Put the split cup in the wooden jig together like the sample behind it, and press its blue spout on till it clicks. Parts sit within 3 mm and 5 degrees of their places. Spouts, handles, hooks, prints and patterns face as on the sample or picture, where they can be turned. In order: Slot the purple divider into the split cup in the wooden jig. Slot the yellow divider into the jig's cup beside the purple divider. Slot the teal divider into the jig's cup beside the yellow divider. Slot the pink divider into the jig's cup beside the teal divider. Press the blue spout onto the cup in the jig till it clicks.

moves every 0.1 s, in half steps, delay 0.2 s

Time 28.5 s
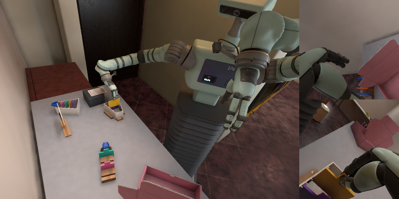C537 R461645431510599486560483421000t513535604i517545605m503545605e499595494 L555555316500600500526500596081t513510603i518411604m503410605e637515343

R501542501
R501530501
R504522502
R504512502
hold
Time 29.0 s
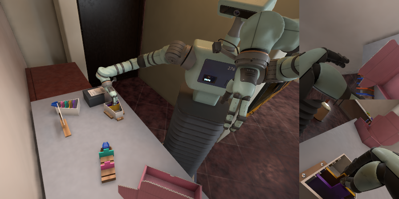C537 R460656431510599486560483422000t513535604i517545605m503545605e500602490 L555555316500600500526500596081t513510603i518411604m503410605e637515343

R501502501
R500498503
R501498501
hold
hold
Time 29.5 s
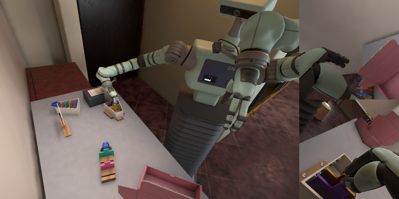C537 R460655431510599487560483422000t512535604i517545605m503545605e500602490 L555556316500600500526500597081t513510603i518411604m503410605e636515343

Rt503526486i499481490m501489494
Rt501510496i500493497m500496498
R501498501t500499500i500501500m500501500
Rt500499500
Rt500499500i500502500m500502500
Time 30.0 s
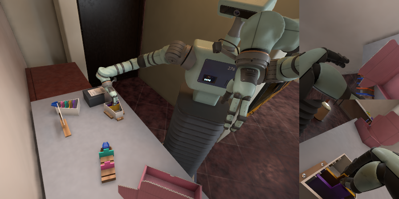C537 R461655431510599487560483421000t512534604i518546605m503546605e500602490 L555555316500600500526500596081t513510603i518411604m503410605e637515343

Rt500498500i500502500m500502500
Rt500494500i500505500m500505500
Rt500492500
Rt500492500i500503500
Rt500492500
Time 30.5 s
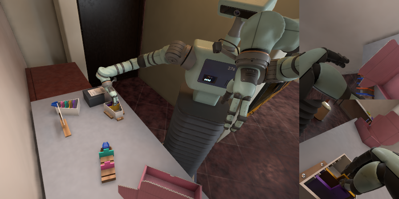C537 R461655431510599487560484421005t512532604i518550605m503550605e500602490 L555555315500600500526500597081t513510603i518411604m503410605e637515343

R500500503t500492501
R500488503
R501470499t500493501
R503450480499504499500
R507438458500508500500t501498501e490486501
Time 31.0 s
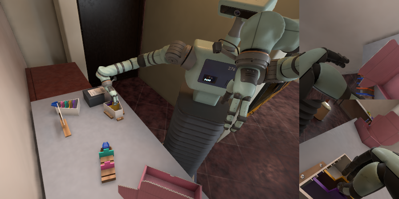C537 R461653431510599487560484421015t512525604i518552605m503552605e500601490 L555556315500600500526500597081t513510603i518411604m503410605e636515343

R512452431500508500500t500503500
R511474410499510501500t500505500
R509488401499510501500
R509494398499510499500
R509496398499512499500
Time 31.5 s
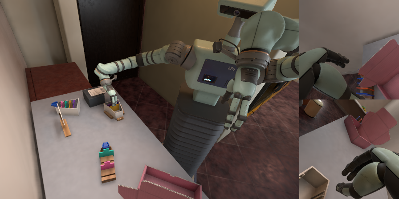C537 R462643414508599487554484417014t513525605i518552605m503552605e496599488 L555555316500600500526500596081t513510603i518411604m503410605e637515343

R510496400499512501500
R512496398499510501500
R512496398500510500500e475522433
R512496398500512500500e480522429
R512498398499512501500
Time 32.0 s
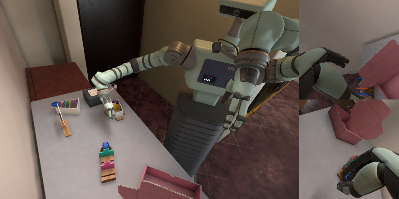C537 R465643385508599486545484412013t513527604i518552605m503552605e488604473 L555555316500600500526500596081t513510603i518411604m503410605e637515343

R510498400499510501500
R510498400499510501500
R512502404499512501500
R510510414499512501500
R506516442
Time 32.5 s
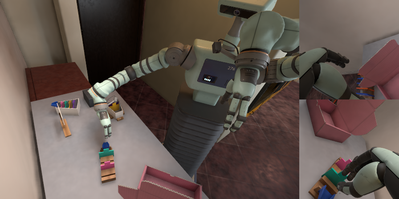C537 R467643357506599486536484408013t513527604i518552605m503552605e483608453 L555555315500600500526500596081t513510603i518411604m503410605e637515343

R505520470500504500500
R505512490
hold
hold
hold
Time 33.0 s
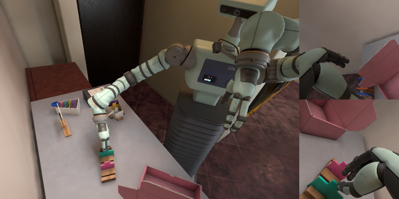C537 R468647346506599485531484406013t513527604i518552605m503552605e483611441 L555555315500600500526500596081t513510603i518411604m503410605e637515343

R503498500
hold
R501504501500502503500
R501516501500504503500
R503524500
R501526499e513518491
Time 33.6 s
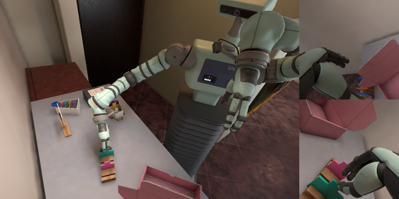C537 R468648346505599485531485406013t513527604i518552605m503552605e484612441 L555555315500600500526500597081t513510603i518411604m503410605e637515343

R503518500e512516492
R501506501
hold
hold
hold
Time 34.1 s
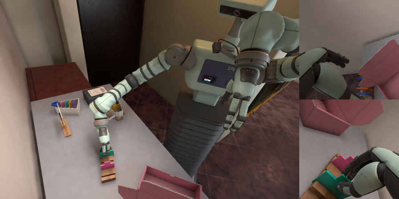C537 R468654346504599485530485406013t513527604i518552605m503552605e486615440 L555555315500600500526500596081t513510603i518411604m503410605e637515343

Rt500504500i500495500m501495500
hold
Rt500505500i500495500m500495500
Rt500505500i500494500m500495500
Rt500504500i500495500m500495500
Rt500501500m500499500
Rt501515494i499491495m500496497
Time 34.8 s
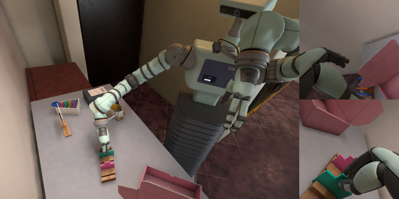C537 R468654346504599485530485406003t513531605i518547606m503547606e486615440 L555555315500600500526500596081t513510603i518411604m503410605e637515343

Rt504529485i498483490m500492494
Rt506537476i498477485m501488492
Rt505534478m501488493
Rt505534478i497476486m502487493
hold
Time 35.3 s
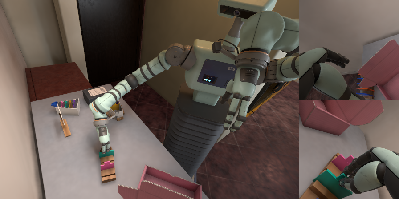C537 R468654346504599485530485406000t513534604i518544605m502545604e486615440 L555555315500600500526500596081t513510603i518411604m503410605e637515343

hold
R504482502
R503464500
R501442501
R501422504500498500500
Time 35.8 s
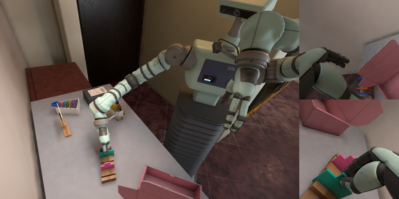C537 R468653346504599485530485406000t513535603i518545605m505545605e486614440 L555555315500600500526500596081t513510603i518411604m503410605e637515343

R501414521500494500500
R501416542500492500500
R501440571500490500500
R498470592500490500500e503482574
R498488603500488500500e516492578
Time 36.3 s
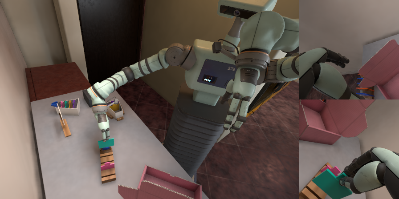C537 R468634350504599486533485407000t513535603i518545605m505545605e479605446 L555555315500600500526500596081t513510603i518411604m503410605e637515343

R497496605501488499500e522492579
R497498605501490499500
R497498605501490499500
R497500605501488501500
R497500605501488501500
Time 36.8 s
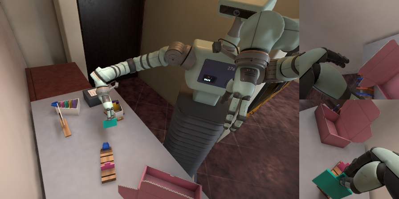C537 R467630377506599486542485410000t513535603i518545605m505545605e483601467 L555555316500600500526500596081t513510603i518411604m503410605e637515343

R497498605501488499500
R498498606501490499500
R498500606501490501500
R497502602500490500500e537488545
R497518590501490499500t506533479m499486492e533498532
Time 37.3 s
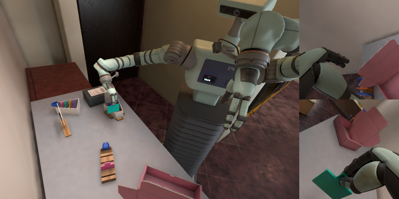C537 R465630405507599487551485415000t513535603i518545605m505545605e492596486 L555555316500600500526500596081t513510603i518411604m503410605e637515343

R498536574503492500500
R500540544503494500500
R501534516
R501518504
hold
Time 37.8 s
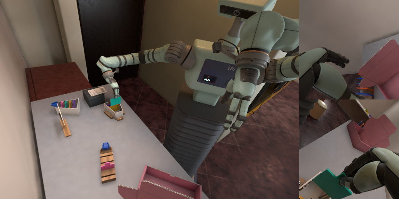C537 R464637426508599488558486420000t514535604i518545605m505545605e500596494 L555555316500600500526500597081t513510603i518411604m503410605e637515343

hold
hold
R501504501497496500500
R499510501494494500500
R500516500
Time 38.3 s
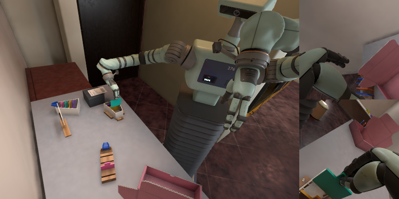C537 R464639426508599488558486420000t514535604i518545605m505545605e501597494 L555555316500600500526500596081t513510603i518411604m503410605e637515343

R500522500
R501538501
R504552502
R503552500
R501544501
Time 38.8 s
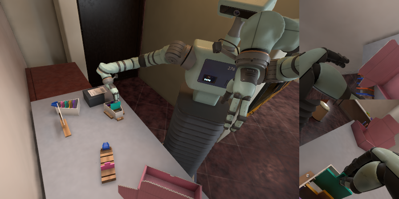C537 R463647426508599486560484422000t514535604i518545605m505545605e501601491 L555555316500600500526500596081t513510603i518411604m503410605e637515343

R501532501
R501524501
hold
Rt504533478m500487493
R501504501
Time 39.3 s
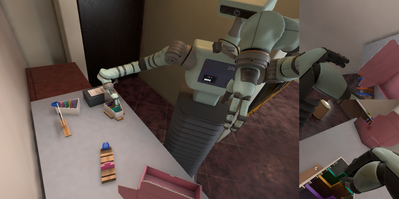C537 R463656426508599486560484422000t514535603i518545605m505545605e503607488 L555555316500600500526500596081t513510603i518411604m503410605e637515343

R501498501
hold
hold
R503498500
hold
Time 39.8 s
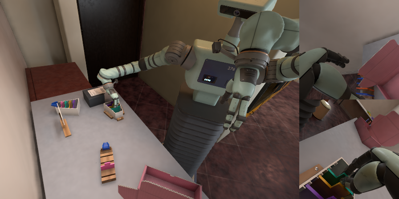C537 R463655426508599486560484422000t513535603i518545605m501545605e503606488 L555555316500600500526500596081t513510603i518411604m503410605e636515343

Rt504526486i498481490m503489494
Rt501510496i499493497m501497498
Rt500499500i500501500m500501500
Rt500499500
Rt500499500i500502500m500502500
Rt500498500i500502500m500502500
Rt500495500i500505500m500506500
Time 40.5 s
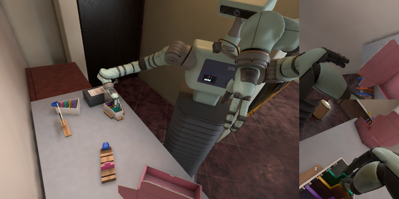C537 R463655426508599486560484422001t513533604i518546605m500546605e503606488 L555555316500600500526500596081t513510603i518411604m503410605e637515343

Rt500493500m501505500
Rt500491501
Rt499491501m502501500
R498500504t499491501
R498488504t499491501m502500500
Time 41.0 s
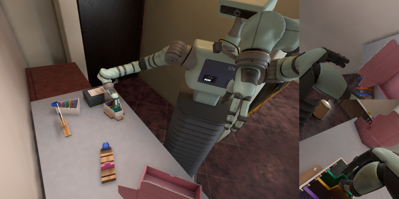C537 R464655426508599487560484422008t513531603i518551605m501552605e503606488 L555555315500600500526500597081t513510603i518411604m503410605e637515343

R499472501t499490501
R503450483499504499500t499493501
R508436459499506499500
R512450431500508500500t500503500e479500481
R511472410500508500500t501505500
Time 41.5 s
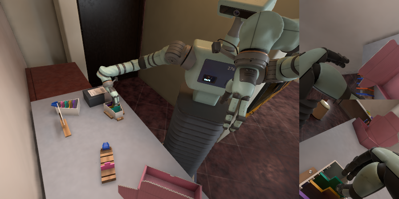C537 R463649425508599486559484421018t512522604i518552605m504552605e502603490 L555555316500600500526500596081t513510603i518411604m503410605e636515343

R512488401500508500500t501506500
R512496398500510500500
R510496400497510500500t500502500
R512496401497510500500e477526437
R513496400500510500500e478526433
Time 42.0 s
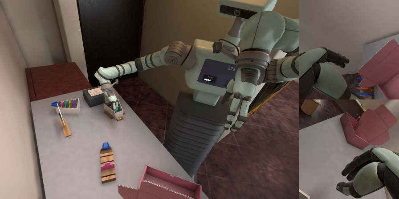C537 R466643401507599487552485416013t513526605i518552605m504552605e494606480 L555555315500600500526500597081t513510603i518411604m503410605e637515343

R513496400500510500500e478522427
R513496400499510501500
R513496400499510501500
R512498401500510500500
R512498401500510500500
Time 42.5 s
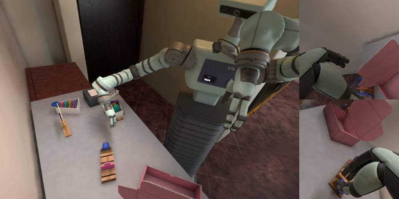C537 R469643372506599486545485412013t513527605i518552605m504552605e488611461 L555555315500600500526500596081t513510603i518411604m503410605e637515343

R510496400499510501500e497514412
R512498401499510501500e503512410
R513504406499510501500e508508413
R511510415499508501500e512508420
R509516442499506501500
